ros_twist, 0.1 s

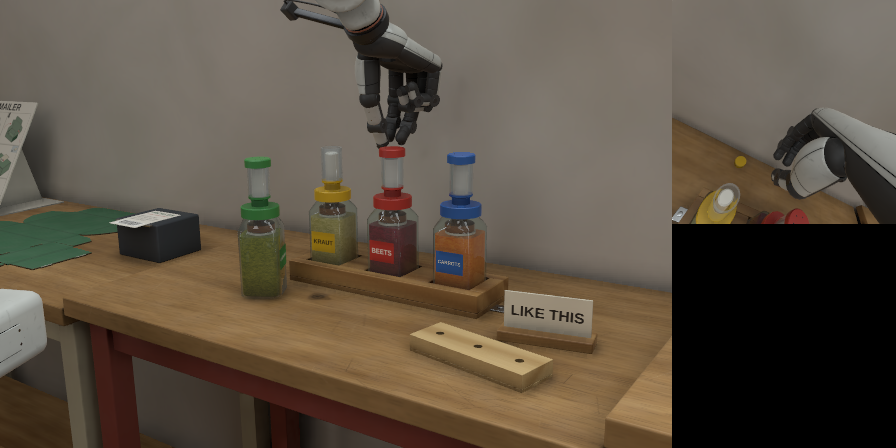R 654 -433 234, 16 4 -99, 90 -41 13, 14, tips 21 49 176, 33 84 178, 9 84 178, -14 57 94, -31 55 85. Base. Camera -568 -695 393, 93 27 -24, 27 -96 -3

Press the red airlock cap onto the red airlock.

twist: {linear: {x: -0.076, y: -0.020, z: 0.062}, angular: {x: -0.08, y: 0.09, z: 0.70}}
gripper: {position: 0.014}
thumb: {thumb_x: 0.000, thumb_y: 0.000, thumb_z: 0.000}
index: {index_x: 0.000, index_y: 0.000, index_z: 0.000}
middle: {middle_x: 0.000, middle_y: 0.000, middle_z: 0.000}
ring: {ring_x: 0.000, ring_y: 0.000, ring_z: 0.000}
little: {little_x: 0.000, little_y: 0.000, little_z: 0.000}
cmd_vel: {linear: {x: 0.000, y: 0.000}, angular: {z: 0.00}}
